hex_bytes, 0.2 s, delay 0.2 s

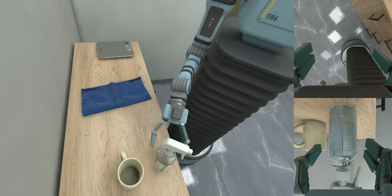R 132 484 163, -21 43 -88, 97 0 -23, 92. L 447 370 -40, 0 100 0, -90 0 45, 120. Camera 1374, 10 79 61, 99 -13 0

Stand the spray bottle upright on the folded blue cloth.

7FE7FA84380080080043A800800800800800800000
